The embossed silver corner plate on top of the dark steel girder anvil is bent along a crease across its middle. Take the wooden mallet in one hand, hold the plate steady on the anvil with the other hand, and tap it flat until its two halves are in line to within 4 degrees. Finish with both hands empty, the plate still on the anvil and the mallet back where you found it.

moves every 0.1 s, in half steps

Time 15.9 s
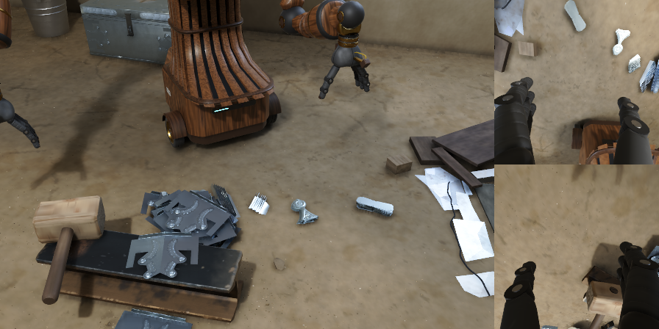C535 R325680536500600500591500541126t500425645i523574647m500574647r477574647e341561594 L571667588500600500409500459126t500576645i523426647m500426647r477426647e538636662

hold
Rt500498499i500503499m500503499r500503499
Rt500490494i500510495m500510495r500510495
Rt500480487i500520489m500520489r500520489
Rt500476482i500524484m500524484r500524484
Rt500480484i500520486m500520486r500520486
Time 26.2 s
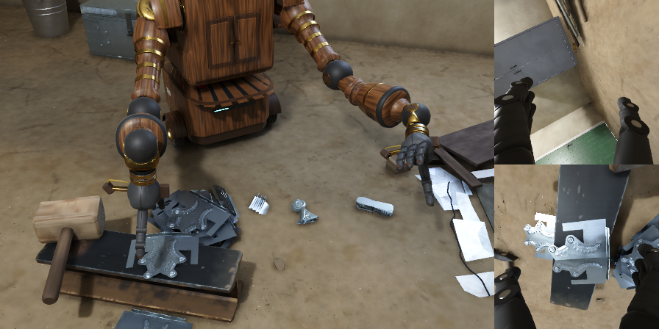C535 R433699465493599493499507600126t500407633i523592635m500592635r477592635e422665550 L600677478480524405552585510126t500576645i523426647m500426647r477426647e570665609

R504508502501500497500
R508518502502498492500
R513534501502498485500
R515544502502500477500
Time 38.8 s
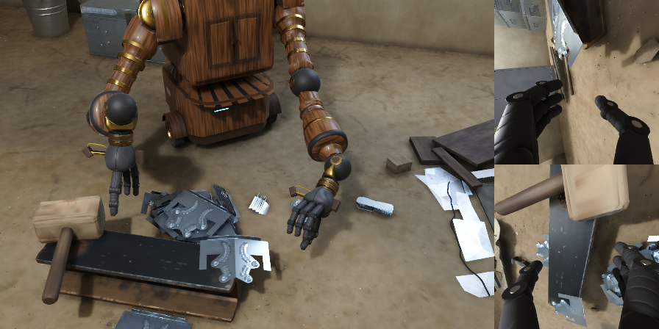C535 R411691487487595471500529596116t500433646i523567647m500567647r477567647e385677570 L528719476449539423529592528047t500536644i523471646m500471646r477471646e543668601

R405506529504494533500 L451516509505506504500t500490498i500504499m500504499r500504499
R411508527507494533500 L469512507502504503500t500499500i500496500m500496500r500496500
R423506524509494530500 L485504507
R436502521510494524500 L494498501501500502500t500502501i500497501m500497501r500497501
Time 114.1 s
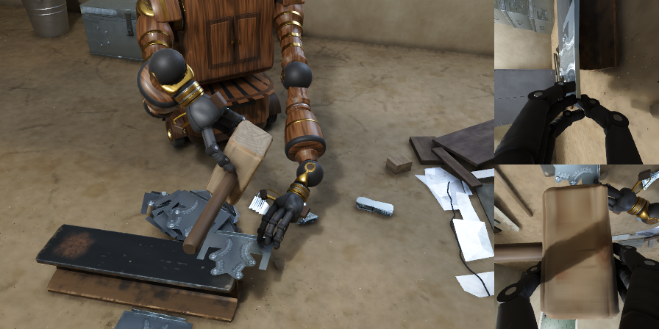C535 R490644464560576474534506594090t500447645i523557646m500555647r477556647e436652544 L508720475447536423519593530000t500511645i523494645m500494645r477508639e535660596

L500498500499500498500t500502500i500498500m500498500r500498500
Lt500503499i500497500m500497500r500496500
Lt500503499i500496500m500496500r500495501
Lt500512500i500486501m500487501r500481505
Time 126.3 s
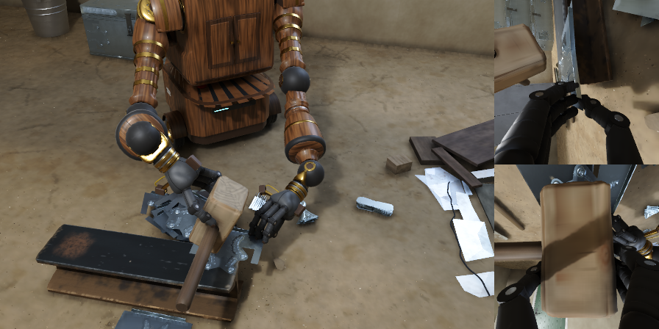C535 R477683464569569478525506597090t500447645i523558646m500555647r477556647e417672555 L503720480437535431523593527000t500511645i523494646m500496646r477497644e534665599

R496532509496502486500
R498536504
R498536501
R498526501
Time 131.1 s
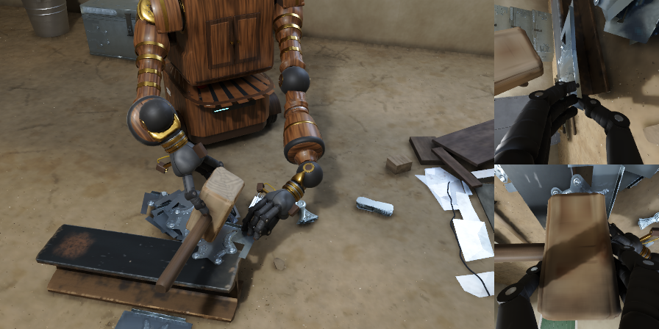C535 R475674473550583477533506594090t500447645i523555646m500555647r477555647e422672554 L498721485429535438526594523000t500511645i523495646m500496646r477496645e534665599

R510336508
R505356504
R501428502
R500556500
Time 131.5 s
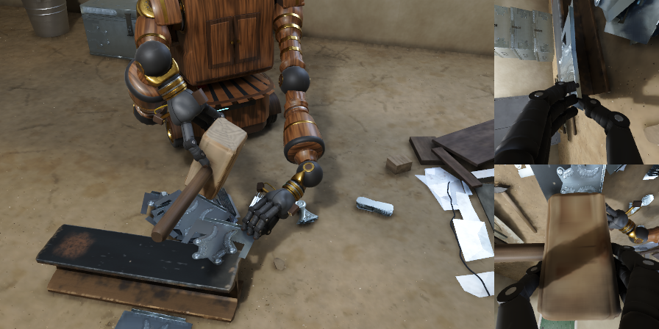C535 R476647474550583476533507594090t500447645i523555646m500555647r477555647e428658546 L498720485429535438526594523000t500511645i523495646m500496646r477497645e534665599

R490674492
R476728484
R466716484
R486566497
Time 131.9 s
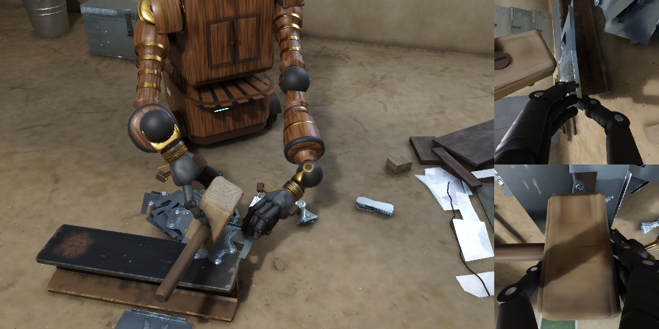C535 R472691471550583477533506594091t500447645i523555646m500555646r477555647e419678559 L498721484429535438526594524000t500511645i523495646m500495646r477496645e534665598

R511392510
R525318513
R522284512
R513316509
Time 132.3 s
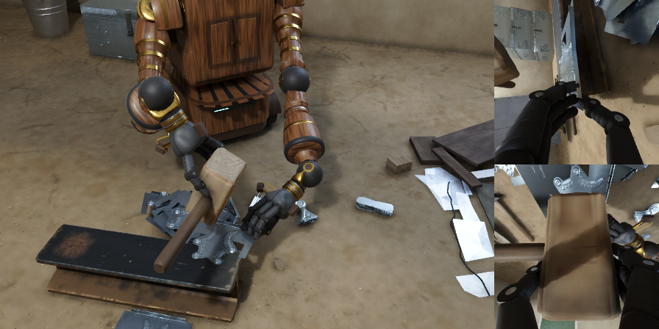C535 R475661473550583477534506594090t500447645i523555646m500555646r477555647e425666550 L498721485429535438526594524000t500511645i523495646m500496646r477496645e534665598

R505362504
R499422503
R498466501
hold
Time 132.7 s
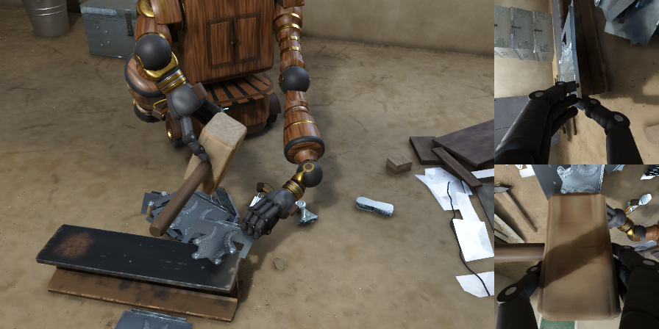C535 R476644474550584477533506594090t500447645i523555646m500555646r477555647e429655545 L498721485429535439526594524000t500511645i523495646m500496646r477496645e534665598

hold
hold
hold
R499490503
R499488503
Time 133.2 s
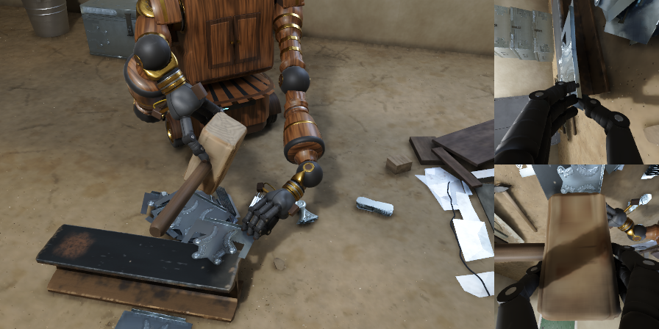C535 R476643474550583477533506594090t500447645i523555646m500555646r477555647e429655545 L498721485429535438526594524000t500511645i523495646m500496646r477496645e534665598

hold
hold
hold
R499490510500506496500
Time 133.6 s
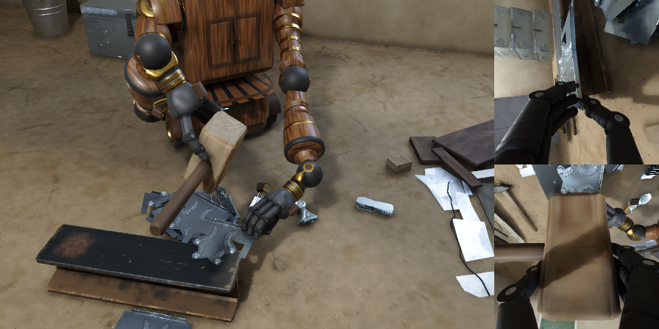C535 R476643474550583476534506594090t500447645i523555646m500555646r477555647e429655545 L498721485429535438526594524000t500511645i523495646m500496646r477496645e534665598

R497502518500508496500
R497570514498506497500
R496650500499502498500
R475722478
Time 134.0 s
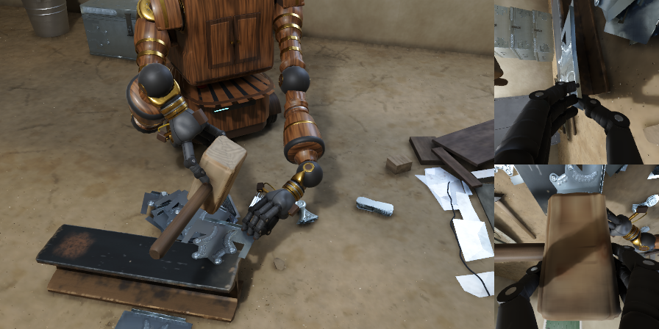C535 R475666475551582475538505593090t500447645i523555646m500555646r477555647e424668552 L498721485429535438526594524000t500511645i523495646m500496646r477496645e534665598

R451746460
R469614481
R516406518
R497506499 L500496500500500500500
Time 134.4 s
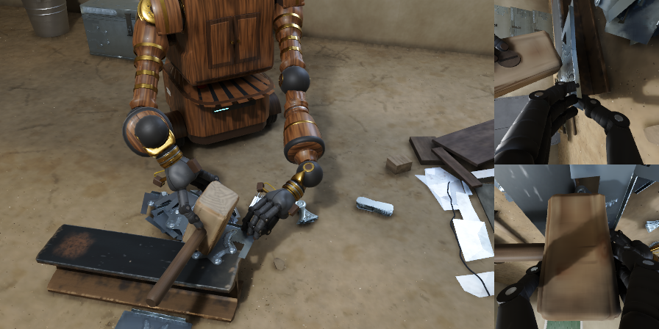C535 R470690471551582475538505593090t500447645i523555646m500555646r477555647e417678560 L498721484429535438526594524000t500511645i523495646m500496646r477496645e534665598

hold
R497496499
hold
hold
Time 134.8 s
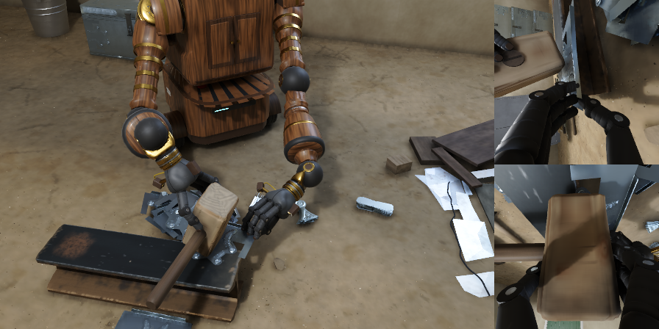C535 R470691471552582475538505593090t500447645i523555646m500555646r477555647e416678560 L498720484429535438525594524000t500511645i523495646m500496646r477497645e534665599

R508434505 L502498499
R514372510497498502500 L500498500
R519334512
R515342512497496502500
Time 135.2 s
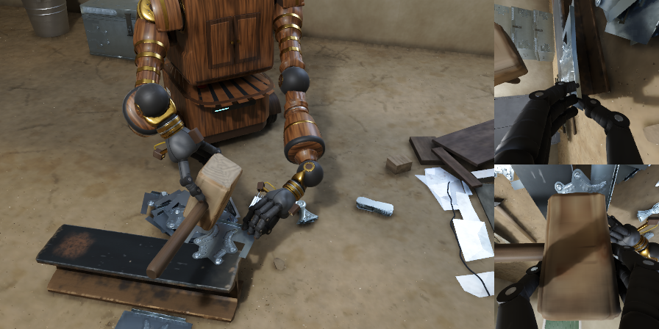C535 R473666473551582475536505593090t500447645i523555646m500555646r477555647e420671554 L498720485429534438525594524000t500511645i523495646m500496646r477497645e534666599

R516344511
R515350509
R509404506 L500498500
R502476503 L500498500499500498500
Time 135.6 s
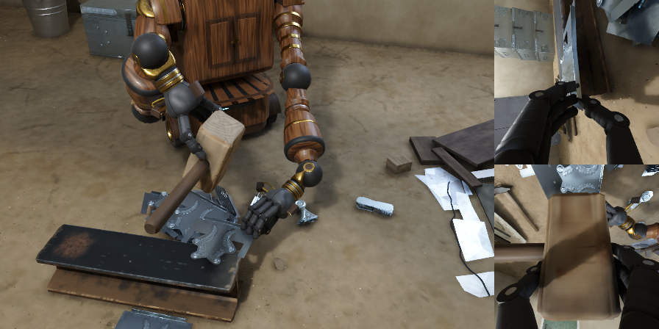C535 R475643474551582475536506593090t500447645i523555646m500555646r477555647e427656546 L497720484429534439525594523000t500511645i523495646m500496646r477497645e535662597

R503570501 L503502501
R501644497
R482710486
R462744474
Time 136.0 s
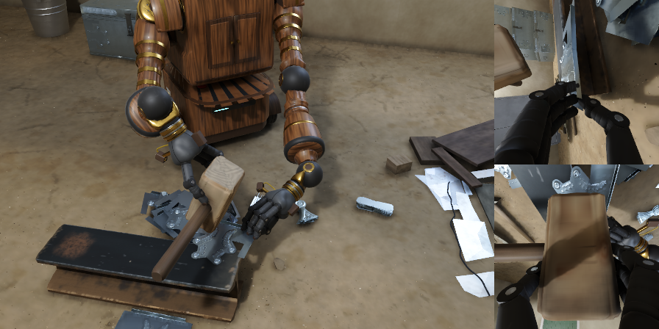C535 R473679472551583476535506593090t500447645i523555646m500555646r477555647e421672555 L497720484429534438525594523000t500511645i523495646m500496646r477497645e534664598

R474630485
R509428511
R528324522
R525306517
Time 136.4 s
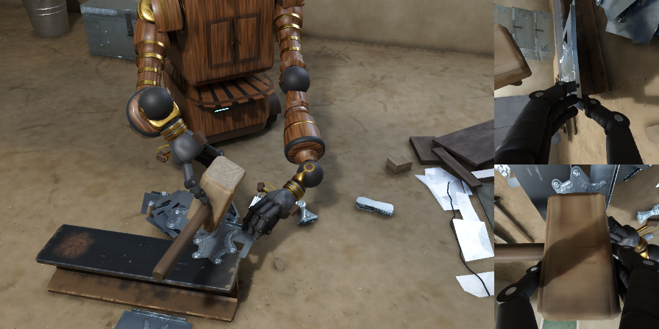C535 R475667473551582475535506593090t500447645i523555646m500555646r477555647e421672555 L498720484429534438525594523000t500511645i523495646m500496646r477497645e534665599

R509340511
R501358506 L499498498
R499440503
R500568500 L502498499
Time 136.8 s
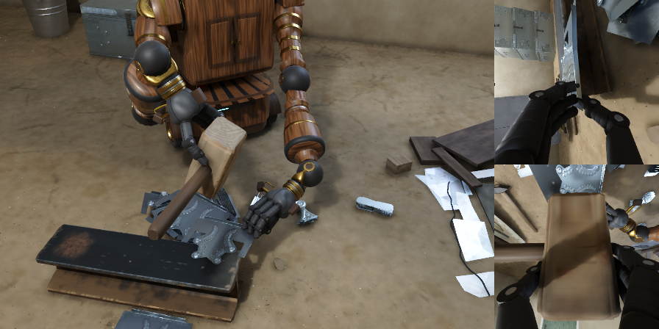C535 R476650474551582475535507593090t500447645i523555646m500555646r477555647e427659547 L498719484429534438525594523000t500511645i523495646m500496646r477497645e534664598

R486686490 Lt500470481i500515493m500516492
R468738475
R465694477
R494510501 L500498500
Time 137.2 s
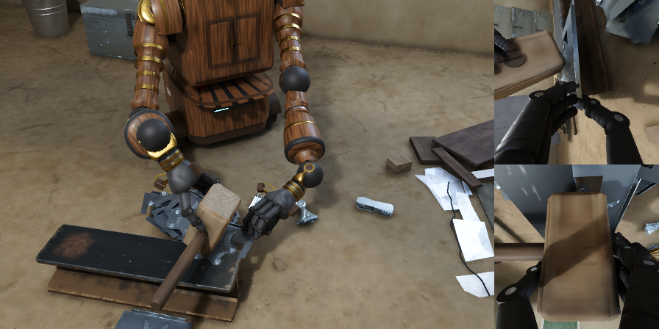C535 R471690471552582476535505593090t500447645i523555646m500555646r477555647e418678559 L498720484429534438525594523000t500511645i523495646m500496646r477496645e534665598

R522344519
R529306520
R516326514
R506350506
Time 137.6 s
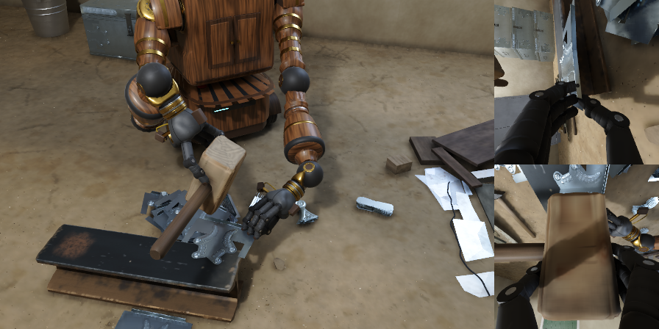C535 R475655474551582475535506593090t500447645i523555646m500555646r477555647e424666550 L498720484429534438525594523000t500511645i523495646m500496646r477497645e534665599

R504396502
R501516502
R492642495
R474724481
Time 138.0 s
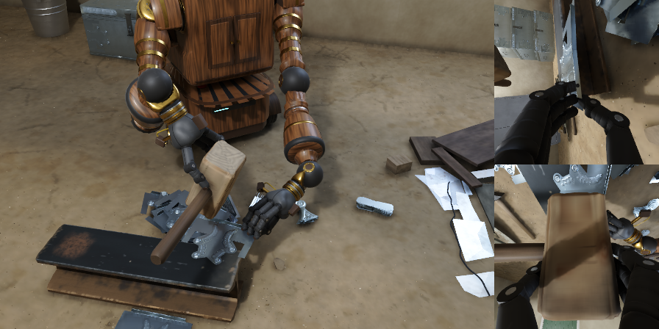C535 R475668473551583476535506593090t500447645i523555646m500555646r477555647e424667551 L498720484429534438525594523000t500511645i523495646m500496646r477497645e534665599

R461736472
R479592489
R515392517
R530314521
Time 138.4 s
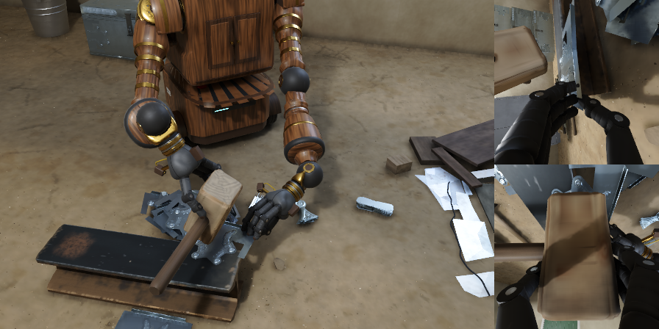C535 R474676473551582476535506593090t500447645i523555646m500555646r477554647e419675557 L498720484429534438525594523000t500511645i523495646m500496646r477497644e534665599

R522312517 L500496500
R510344508
R504366502 L499498498
R498464501 L499496498
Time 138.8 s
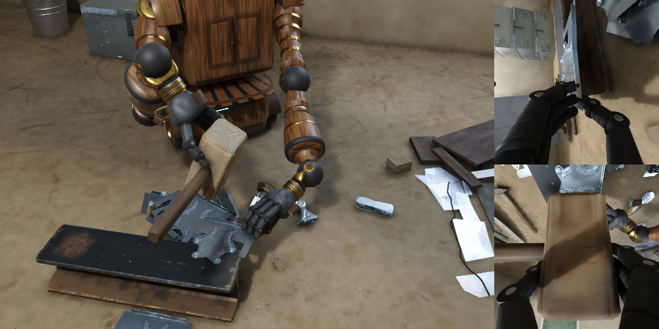C535 R476646474551582475535507593090t500447645i523555646m500555646r477554647e427659547 L498720485429534438525594523000t500511645i523495646m500496646r477497644e534664598

R496594500
R480702487 L499504498
R462740474
R466672479
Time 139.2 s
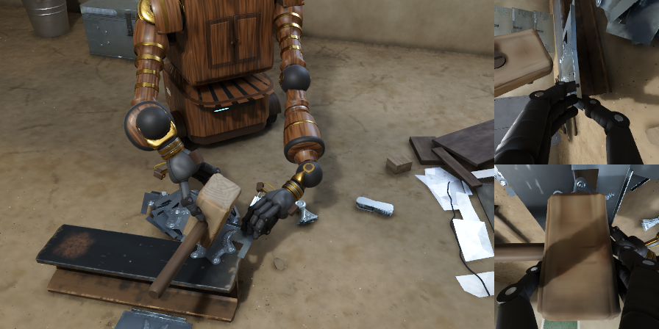C535 R470690471551583476535505593090t500447645i523555646m500555646r477554647e419676558 L497720484429534438525594523000t500511645i523495646m500496646r477496645e534663598

R501496502
R523358518 L501496502
R533292519 L502496499
R521296515
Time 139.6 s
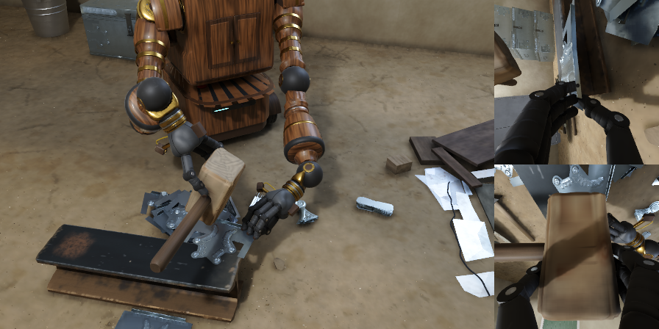C535 R475662474551582476535506593090t500447645i523555646m500555646r477555647e422670553 L498720484429534438525594523000t500511645i523495646m500496646r477497645e534665599

R510334508
R501386502
R498442501 L498500501
R498480501
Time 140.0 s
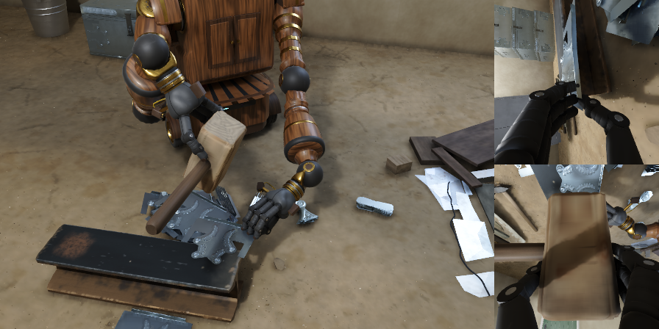C535 R476643474551583476535506593090t500447645i523555646m500555646r477555647e428656546 L498720485429534438525594523000t500511645i523495646m500496646r477497644e534665599

L500500500
hold
hold
R500490507498502497500
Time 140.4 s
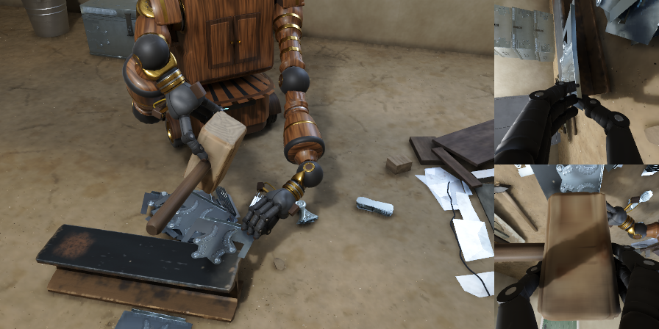C535 R476643474551582475535506593090t500447645i523555646m500555646r477555647e428656546 L498720485429534438525594523000t500511645i523495646m500496646r477497645e534665599

R497504511500506493500
R498568508
R496646500
R476712484
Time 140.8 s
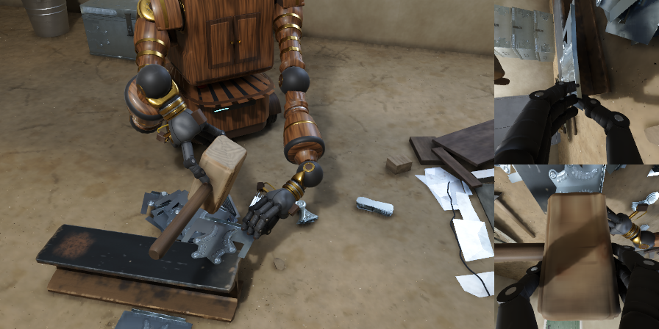C535 R475666475553581475538504593090t500447645i523555646m500555646r477555647e423668552 L498720485429534438525594523000t500511645i523495646m500496646r477497645e534665599

R453744470
R465630475
R499426487
R523324500
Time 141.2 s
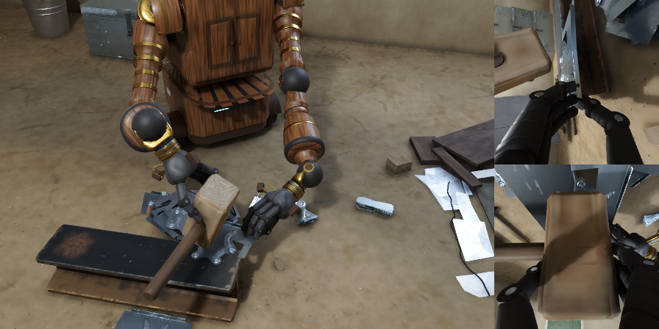C535 R472678470553581475538504592090t500447645i523555646m500555646r477555647e416676558 L498720485429534438525594523000t500511645i523495646m500496646r477497644e534665599

R528308515
R519340523
R513358525
R508442521
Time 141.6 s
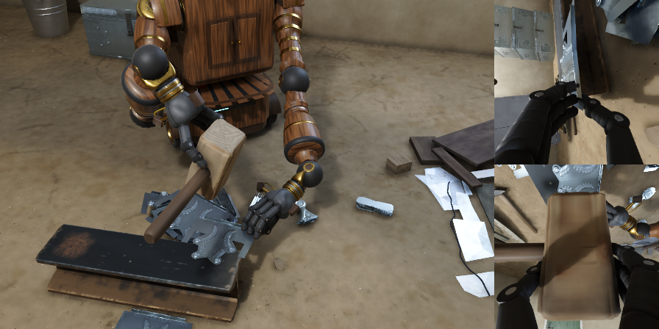C535 R476646475553581474538505592090t500447645i523555646m500555646r477555647e425661548 L498720485429534438525594523000t500511645i523495646m500496646r477497644e534665599

R503572508
R485688491
R462736474
R456694471
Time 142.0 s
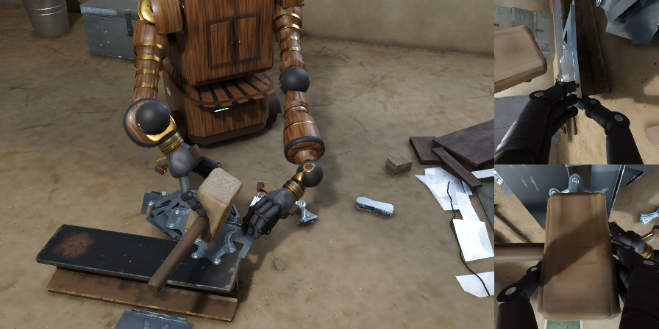C535 R471688472553581476538503593090t500447645i523555646m500555646r477555647e418676558 L498720484429534438525594523000t500511645i523495646m500496646r477497644e534665599

R486510481
R515342493
R529306508
R523328521
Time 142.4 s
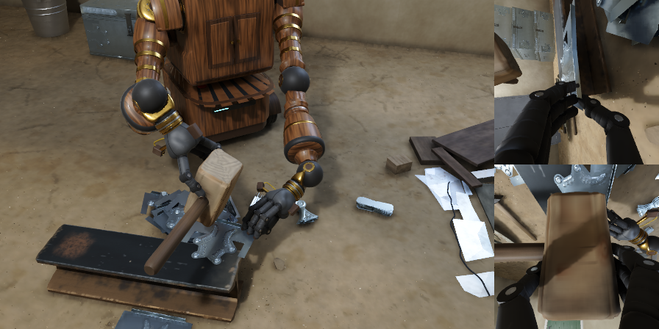C535 R474662472553581475538504592090t500447645i523555646m500555646r477555647e420669552 L498720485429534438525594523000t500511645i523495646m500496646r477497644e534665599

R516354525
R512398523
R504518514
R493642497
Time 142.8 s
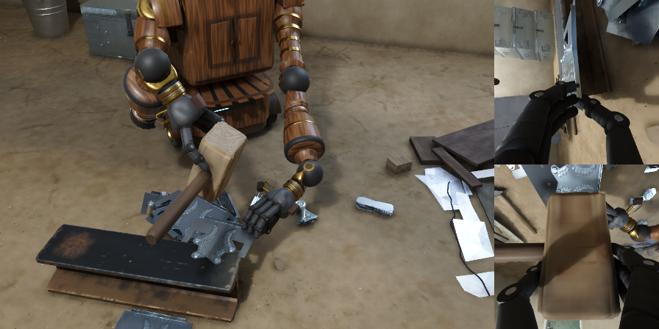C535 R476656476553581474538504592090t500447645i523555646m500555646r477555647e424663549 L498720485429534438525594523000t500511645i523495646m500496646r477497644e534665599

R471724480
R453738470
R469608477
R503422489
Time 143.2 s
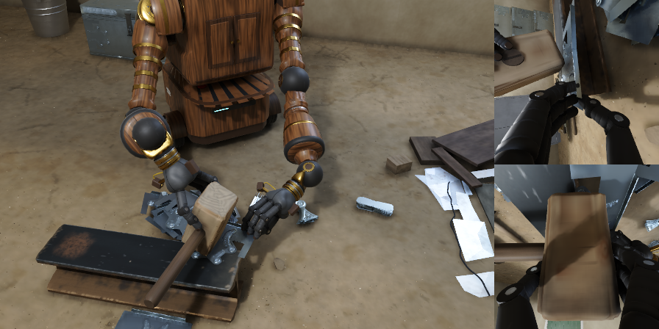C535 R470689471553581475538504592090t500447645i523555646m500555646r477555647e415678560 L498720485429534438525594523000t500511645i523495646m500496646r477497644e534665599

R520328494498502501500
R521284496 L502496499
R511312498
R503356501
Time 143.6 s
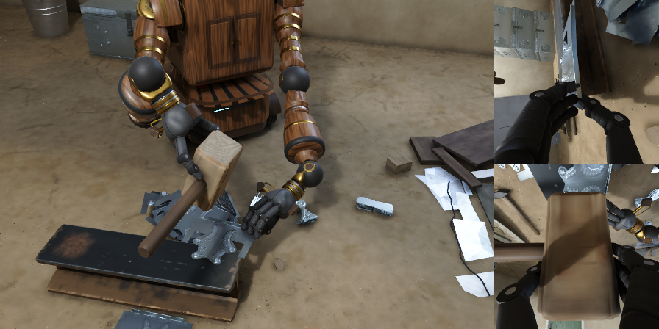C535 R473650470553581474539504592090t500447645i523555646m500555646r477555647e423661548 L498720484429534438525594523000t500511645i523495646m500496646r477497644e534665598

R499414503 Lt500470480r500511495
R501462502
L500500500
hold
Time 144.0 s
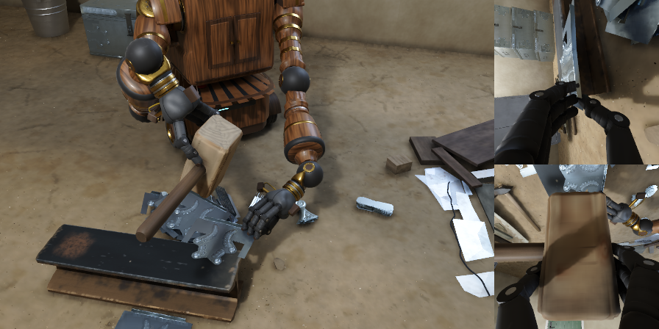C535 R474643470553581474538504592090t500447645i523555646m500555646r477555647e426655545 L498720485429534438525594523000t500511645i523495646m500496646r477497645e534665599

hold
L499490498502500503500
L501486497504500507500
L504488495503498505500
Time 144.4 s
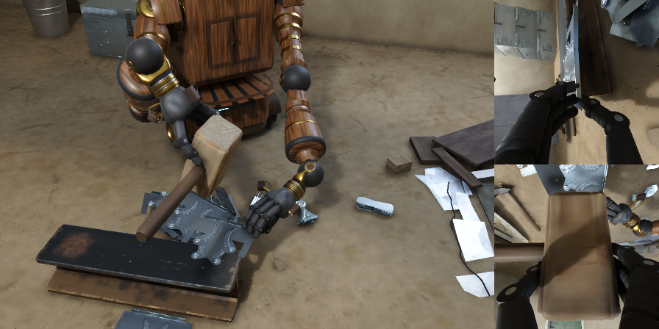C535 R474643470553581474538504592090t500447645i523555646m500555646r477555647e426655545 L498719484428532439521594525000t500511644i523495646m500496646r477497645e535663598

L507494496501496502500
L509498492499494498500
L510498489500492496500
L507498493
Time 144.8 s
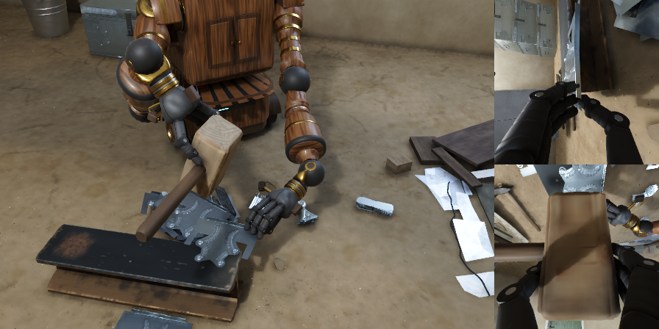C535 R474643470553581474538504592090t500447645i523555646m500555646r477555647e426655545 L500718483431533435520594526000t500511644i523496646m500496646r477497645e534665599

R498492501
hold
hold
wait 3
L501498497
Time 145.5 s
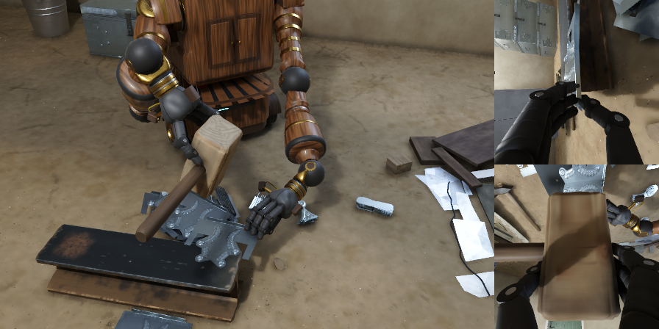C535 R474643470553581474538504592090t500447645i523555646m500555646r477555647e426655545 L500719483431533435520594526000t500511644i523496646m500496646r477497645e534665599

hold
hold
L500500500
hold
L504500495499496498500
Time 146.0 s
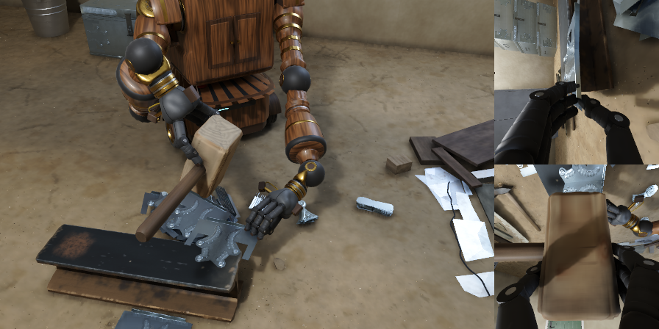C535 R474643470553581474538504592090t500447645i523555646m500555646r477555647e426655545 L500719482431533435520594526000t500511644i523496646m500496646r477497645e535664598

L511502488498492497500
L517502482500488496500
L519502481499486494500
L519502481499486494500t500470481i500514493r500512493
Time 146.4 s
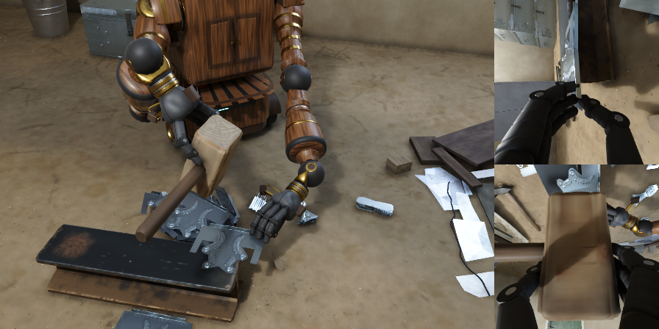C535 R474643470553581474538504592090t500447645i523555646m500555646r477555647e426655545 L504720479438533429520594527000t500511644i523495646m500496646r477497645e535663598

L517502482500486496500
L517500485500488496500
L511502491500490496500
L507500493
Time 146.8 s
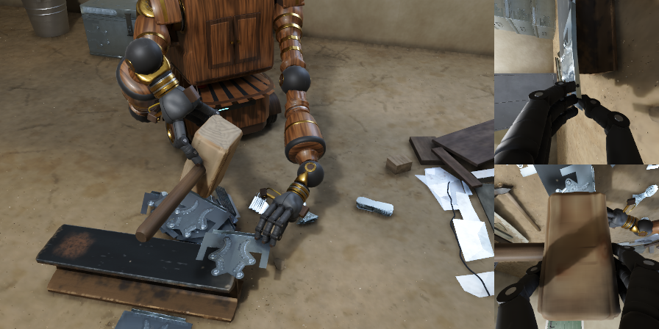C535 R474643470553581474538504592090t500447645i523555646m500555646r477555647e426655545 L507720476444534424519594528000t500511644i523495646m500496646r477497645e534664598

hold
hold
hold
hold
Lt500484492i500508497m500508497r500506497
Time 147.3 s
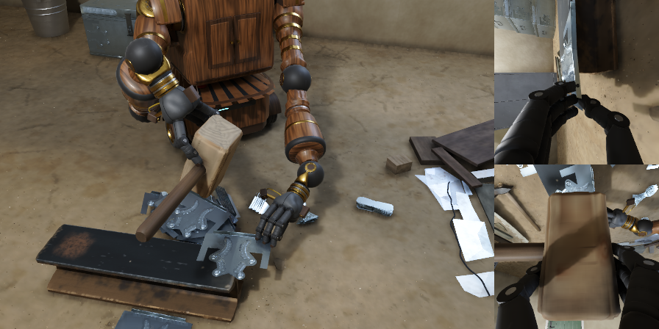C535 R474643470553581474538504592090t500447645i523555646m500555646r477555647e426655545 L507720476444534424519594528000t500511644i523495646m500496646r477497644e535663598

Lt500501500i500501500m500501500r500501500
Lt500501500i500499500m500499500r500498500
Lt500502500i500497500m500497500r500497500
Lt500502499i500496500m500496500r500495500
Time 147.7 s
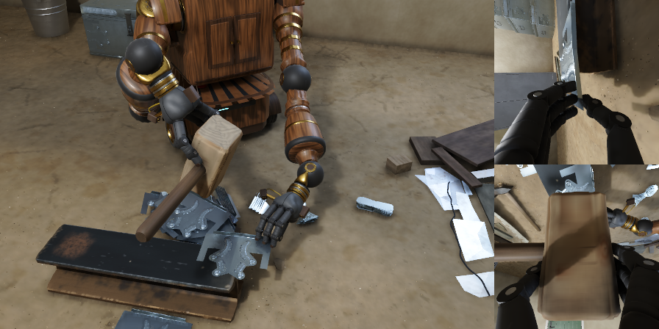C535 R474643470553581474538504592090t500447645i523555646m500555646r477555647e426655545 L507720476445534424520594528003t500515645i523493646m500494646r477495644e535663598

Lt500507499i500489500m500488500r500489501
Lt500517499i500482501m500481500r500481502
Lt500515500r500482502
Lt500510500
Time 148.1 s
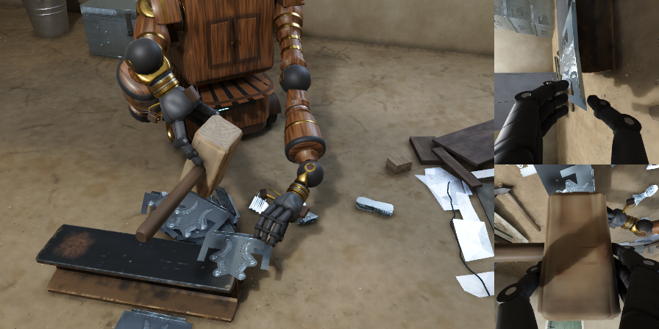C535 R474643470553581474538504592090t500447645i523555646m500555646r477555647e426655545 L507720476445535424520594528033t500528645i523477647m500477646r477478646e535663598

Lt500502500i500495500
hold
Lr500499500
Lr500499500
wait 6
L490496514500510500500t500508500i500491500m500491500r500491500
